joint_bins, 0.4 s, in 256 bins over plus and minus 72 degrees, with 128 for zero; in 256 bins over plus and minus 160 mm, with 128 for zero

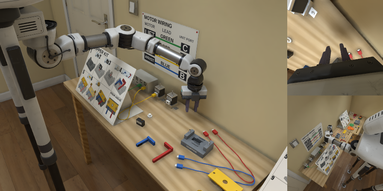R joints -2 89 105 72 86 77 57, 756 -334 80, 0 1 -100, 81 -59 -1, 30. Torso joints 680. Base. Camera 10 -909 766, 52 65 -55, 78 -62 0

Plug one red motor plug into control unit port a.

157 123 126 88 125 130 116 69 128 128 128 128
